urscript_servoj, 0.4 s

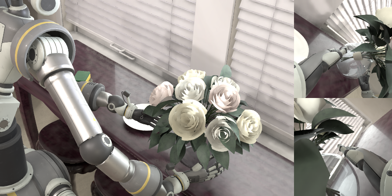R joints 5 57 -16 61 -125 -52 -73, 519 -575 770, 86 49 12, 49 -87 0, 31, tips 58 74 72, 28 115 88, 5 120 94, -18 113 90, -39 95 78. L joints 51 -9 -70 67 37 -6 88, 507 -352 792, -25 -97 -3, -93 23 28, 24, tips 58 -74 73, 27 -107 93, 5 -114 100, -17 -109 94, -38 -91 81. Torso joints 174. Camera -383 -1218 1725, 58 60 -55, 73 -68 2
servoj([0.0889, 0.9975, -0.2868, 1.0711, -2.1877, -0.9011, -1.2664]) # right
rq_move(158) # right
set_thumb([0.058, 0.074, 0.072]) # right
set_index([0.028, 0.115, 0.088]) # right
set_middle([0.005, 0.120, 0.094]) # right
set_ring([-0.018, 0.113, 0.090]) # right
set_little([-0.039, 0.095, 0.078]) # right
servoj([0.8890, -0.1527, -1.2287, 1.1660, 0.6465, -0.1134, 1.5356]) # left
rq_move(178) # left
set_thumb([0.058, -0.074, 0.073]) # left
set_index([0.027, -0.107, 0.093]) # left
set_middle([0.005, -0.114, 0.100]) # left
set_ring([-0.017, -0.109, 0.094]) # left
set_little([-0.038, -0.091, 0.081]) # left
set_torso([0.174])

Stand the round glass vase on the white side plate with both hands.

servoj([0.1388, 0.9840, -0.3018, 1.0691, -2.1967, -0.8677, -1.2799]) # right
rq_move(157) # right
set_thumb([0.058, 0.074, 0.073]) # right
set_index([0.028, 0.119, 0.083]) # right
set_middle([0.005, 0.118, 0.096]) # right
set_ring([-0.017, 0.111, 0.092]) # right
set_little([-0.039, 0.097, 0.077]) # right
servoj([0.9425, -0.2163, -1.2675, 1.0519, 0.6844, -0.0663, 1.5450]) # left
set_index([0.027, -0.108, 0.093]) # left
set_middle([0.005, -0.117, 0.097]) # left
set_ring([-0.018, -0.109, 0.094]) # left
set_little([-0.038, -0.092, 0.081]) # left
